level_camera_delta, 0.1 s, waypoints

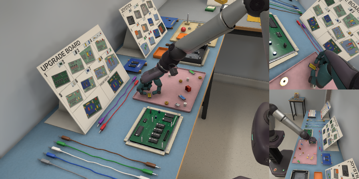R 47 683 933, -1 100 0, -100 -1 -2, 12, tips 17 28 106, 17 66 108, 6 43 74, -10 40 66, -21 39 60. Base. Camera 693, -2 57 82, 100 3 0

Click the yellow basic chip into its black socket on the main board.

R500510500499500499500t500500500i500499500m500500500r500500500l500500500 B500500500
